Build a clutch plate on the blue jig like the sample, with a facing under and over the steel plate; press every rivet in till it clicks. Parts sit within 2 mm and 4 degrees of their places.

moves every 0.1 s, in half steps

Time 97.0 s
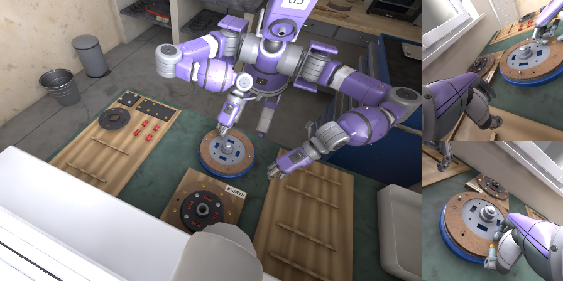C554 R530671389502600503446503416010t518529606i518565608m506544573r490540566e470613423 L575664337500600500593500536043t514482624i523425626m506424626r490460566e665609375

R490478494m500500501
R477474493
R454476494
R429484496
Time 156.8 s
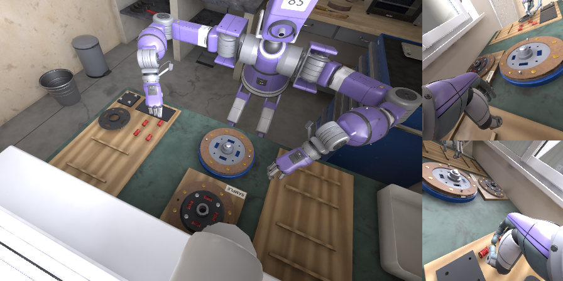C554 R460664402499600501517502402000t518535606i519555608m507545565r490542558e454618498 L575664337500600500593500536043t514482624i523425626m506424626r490460566e665609375

R591500433500496500500e480498426
R591500433500496500500e482494420
R592500432498496499500
R591498433500496500500
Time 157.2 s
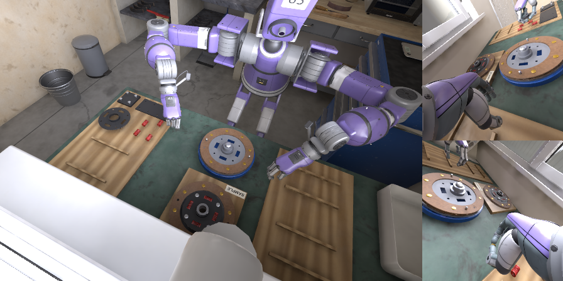C554 R479664388499600502520502402000t518535606i519555608m507544566r490542559e451618481 L575664337500600500593500536043t514482624i523425626m506424626r490460566e665609375

R592500432500496500500
R591500433500496500500e506496396
R583502439500496500500e511496406
R572502446500496500500e516496415
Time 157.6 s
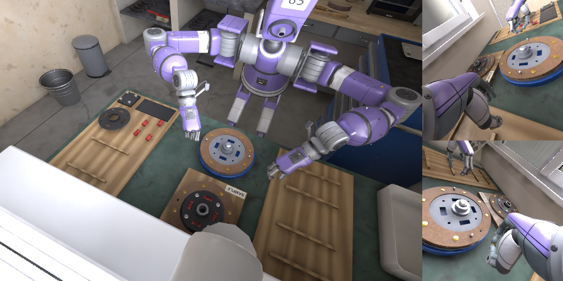C554 R498664374499600502523503403000t518535606i519555608m507544566r490542559e452617460 L575664337500600500593500536043t514482624i523425626m506424626r490460566e665609375

R554510460e514502438
R538518472
R520522486
R509520492
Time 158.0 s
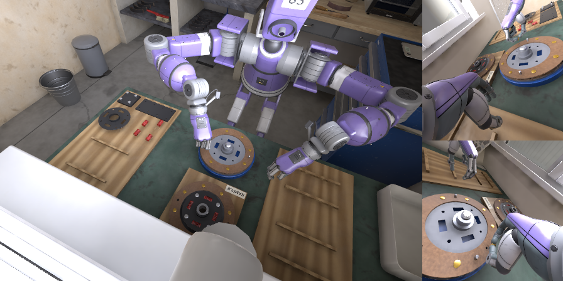C554 R506667368499600503524503403000t518535606i519555608m507544566r490542559e455618450 L575664337500600500593500536043t514482624i523425626m506424626r490460566e665609375

R503516497
R501512498
R500508500
hold
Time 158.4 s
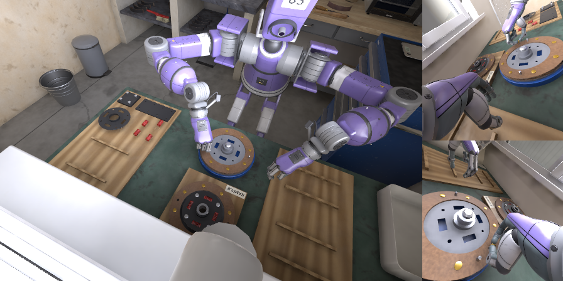C554 R507669367499600502524502403000t518535606i519555608m507544566r490542559e455620449 L575663337500600500593500536043t514482624i523425626m506424626r490460566e665609375

hold
hold
R502502501506500500500
R502506501511500502500
R501508498
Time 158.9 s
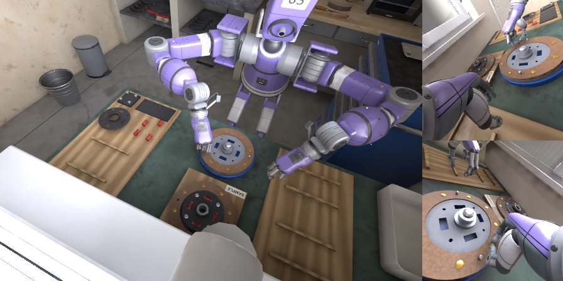C554 R507670368499600506524506403000t518535606i519555608m507544566r490542559e455620448 L575663337500600500593500536043t514482624i523425626m506424626r490460566e665609375

R501508498
R500508500
R500508500
hold
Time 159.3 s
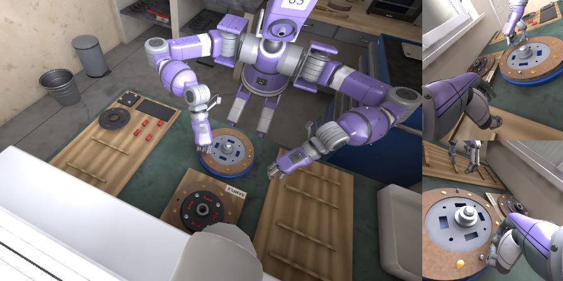C554 R507672367498600507524507403000t518535606i519555608m507544566r490542559e456620447 L575663337500600500593500536043t514482624i523425626m506424626r490460566e665609375

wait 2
Rt500502499i500498499
Rt500501500i500499500
Rt500499500i500501500
Rt500498500i500502500
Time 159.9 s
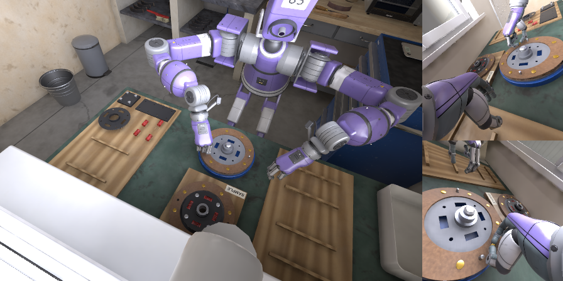C554 R507672367498600507524507403001t518534607i519555608m507544566r490542559e456620447 L575663337500600500593500536043t514482624i523425626m506424626r490460566e665609375

Rt500497500i500503500
Rt500497500i499503500
Rt500495501i499507500m500499503r500499503
Rt500497500m500499505r500499505
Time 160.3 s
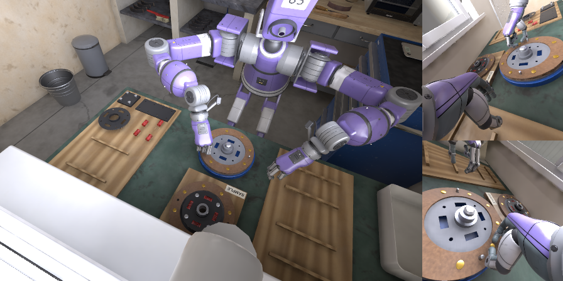C554 R507672367498600507524507403007t518530607i518560608m507544567r490541560e456620447 L575663337500600500593500536043t514482624i523425626m506424626r490460566e665609375

Rt500499500m500500506r500499505
Ri500502500
R500494500m500500503r500500502
R500486500
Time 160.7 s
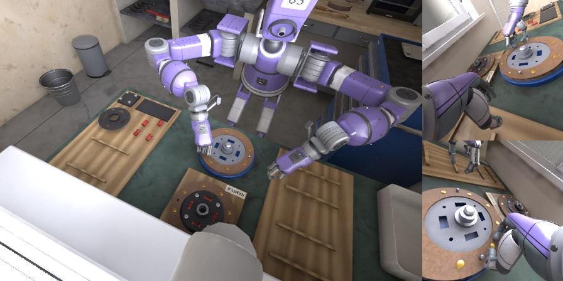C554 R507672367498600507524507403010t518530607i518565608m507544573r490540565e456620447 L575664337500600500593500536043t514482624i523425626m506424626r490460566e665609375

R499472502
R499460502
R489448506500506500500
R473440519500516500500e489470530
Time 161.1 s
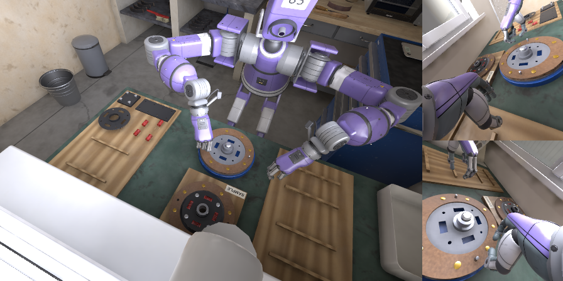C554 R506664368498600507523507403010t518530607i518565608m507543574r490540566e455617448 L575664337500600500593500536043t514482624i523425626m506424626r490460566e665609375

R447442536497526500500e483470559
R424466553496528502500 Le498504499
R411488563497530500500
R405500566497530500500
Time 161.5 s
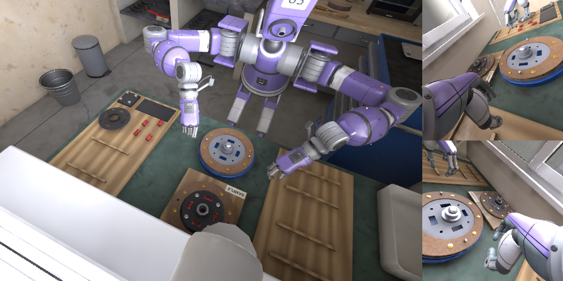C554 R492656378499600505504505400010t518530607i518565608m507543574r490540566e452615463 L575664337500600500593500536043t514482624i523425626m506424626r490460566e665609375

R402498566497530500500
R405500566497528500500
R404502567497528500500
R406502564497528500500
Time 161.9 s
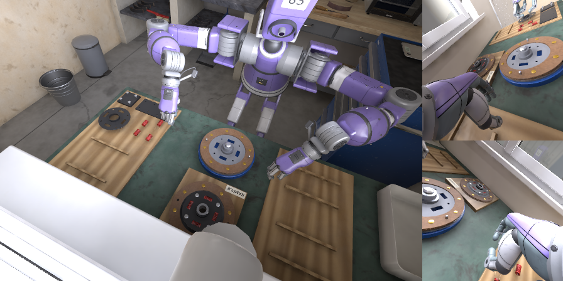C554 R472656391500600502483502401010t518530607i518565608m507543574r490540566e451617485 L575663337500600500593500536043t514482624i523425626m506424626r490460566e665609375

R414504558497530500500
R434510545497530500500
R458516530499524502500
R478522516
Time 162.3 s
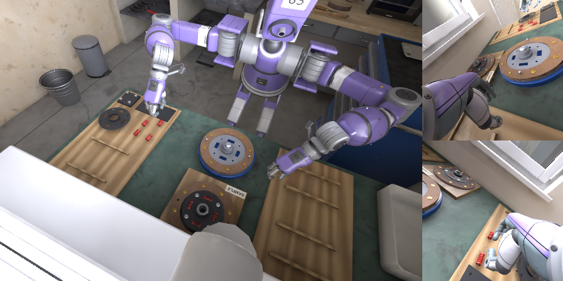C554 R458658401501600500464500407010t518530607i518565608m507543574r490540566e454618498 L575663337500600500593500536043t514482624i523425626m506424626r490460566e665609375

R490520505
hold
R500504500
hold
hold
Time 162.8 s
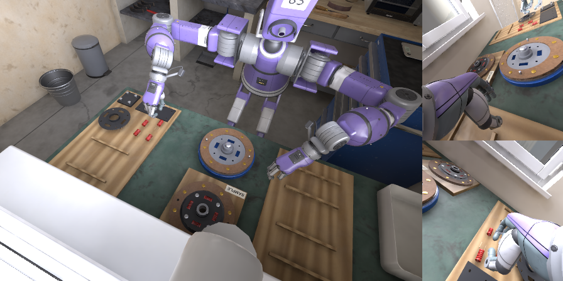C554 R457661402500600500463500407010t518530607i518565608m507543574r490540566e455618499 L575663337500600500593500536043t514482624i523425626m506424626r490460566e665609375

Rt500499501i499501502
Rt501493509i498509511
Rt501478517i497524517
Rt498466515i498532512
Rt498468506i500525504
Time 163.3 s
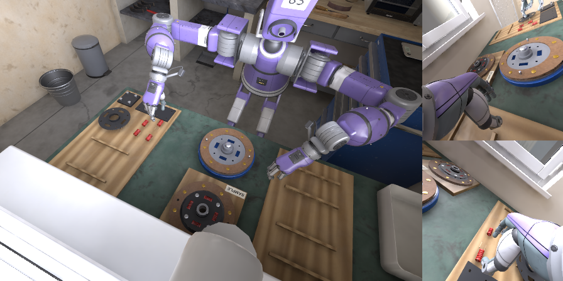C554 R457661402500600500463500407044t518508624i514590625m507543574r490540566e455618499 L575663337500600500593500536043t514482624i523425626m506424626r490460566e665609375

Rt497482500i501516499
Rt499492498
Rt499497499
hold
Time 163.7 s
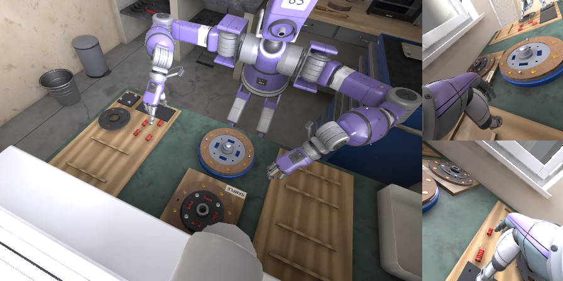C554 R457661402500600500463500407070t515488623i515604624m507543574r490540566e455618499 L575663337500600500593500536043t514482624i523425626m506424626r490460566e665609375

hold
hold
R500518500t500504501i500499500
R500534500t500512501i500493501
R500538500t500516501i500489501
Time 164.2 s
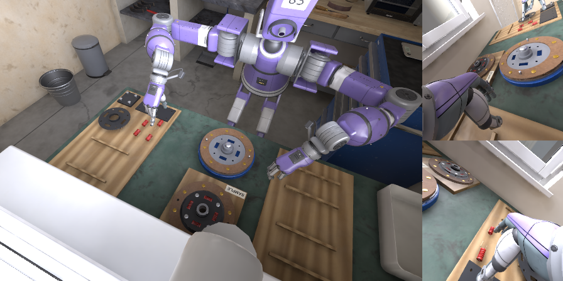C554 R457664401500600500463500407063t515493624i515599626m507543574r490540566e455618499 L575663337500600500593500536043t514482624i523425626m506424626r490460566e665609375

R500530500t500514500i500492499
R500518500t500513500i500495498
Rt500514500i500493499
Rt500507500i500489500
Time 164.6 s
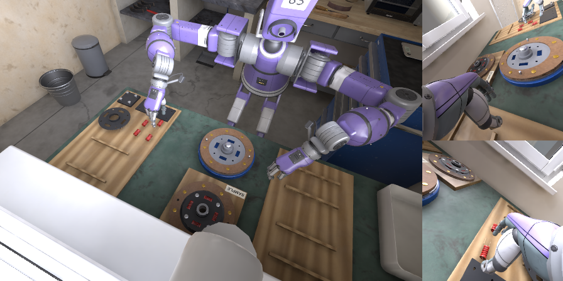C554 R457668402500600500463500407039t515512624i515588625m507543574r490540566e455618499 L575663337500600500593500536043t514482624i523425626m506424626r490460566e665609375

Rt500504500i500487500
Rt500502500i500495500
Ri500496500
Rt500503500
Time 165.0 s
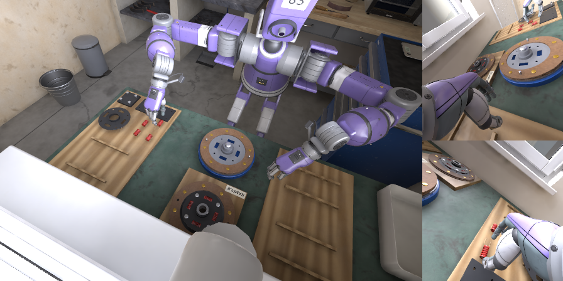C554 R457668402500600500463500407029t515517624i515577625m507543574r490540566e455618499 L575663337500600500593500536043t514482624i523425626m506424626r490460566e665609375

Rt500502500i500496500
R500502500i500499500
R502512501t500503500i500497500
R503522503t499500500i500501500
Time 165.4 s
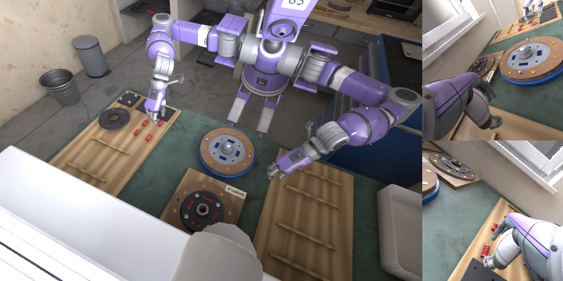C554 R457670402500600500463500407025t515519624i515574625m507543574r490540566e455619499 L575663337500600500593500536043t514482624i523425626m506424626r490460566e665609375

R503526503499498502500
R502524501t500499500
R499518502
R500512500
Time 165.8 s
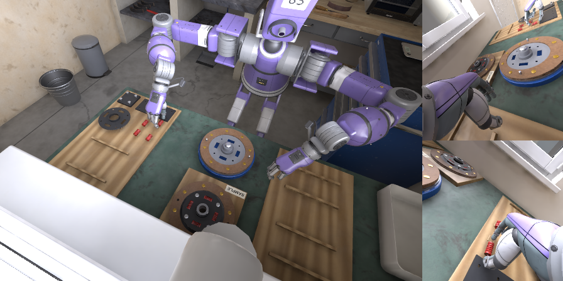C554 R457674402500600500463499407026t515518624i515575625m507543574r490540566e455619499 L575663337500600500593500536043t514482624i523425626m506424626r490460566e665609375

R500506500
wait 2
Rt500505500i499496500
hold
Rt500505500i500495500
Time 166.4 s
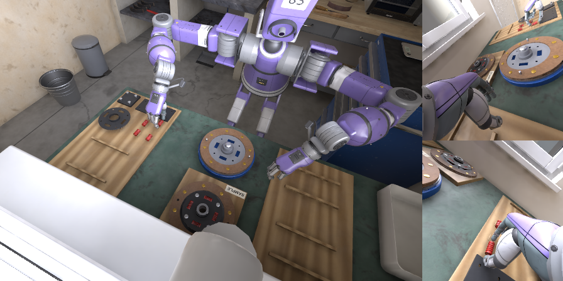C554 R457675402500600500463500407022t515521624i515573625m507543574r490540566e455619499 L575663337500600500593500536043t514482624i523425626m506424626r490460566e665609375

Rt500504500i500495500
Rt500504500i500495500
Rt500504500i500495500
Rt500504500i500495500
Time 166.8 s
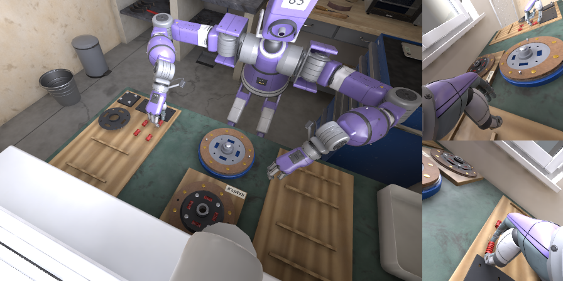C554 R457674402500600500463500407016t515525624i515567625m507543574r490540566e455619499 L575663337500600500593500536043t514482624i523425626m506424626r490460566e665609375

Rt500505500i500495500
Rt500503499i500497499
Rt501507498i501494498m500500498r500500499
Rt501509498i502492498m500500497r500500497
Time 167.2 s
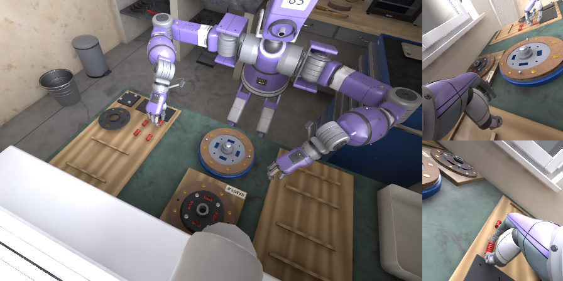C554 R457675402500600500463500407013t515526624i515565625m507544573r490541565e455619499 L575663337500600500593500536043t514482624i523425626m506424626r490460566e665609375

Rm500500497
R500494500i501492498m500500497r500500497
R500484500m500500497r500500497
R500468500m500500497
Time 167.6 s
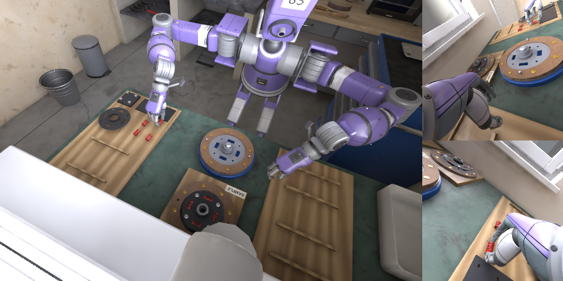C554 R457672402499600500463499407013t515527624i515565625m507544569r490541561e455619499 L575664337500600500593500536043t514482624i523425626m506424626r490460566e665609375

R500454500m500500497r500500497
R508438497
R525418487m500500497r500501497
R551424475501502498500
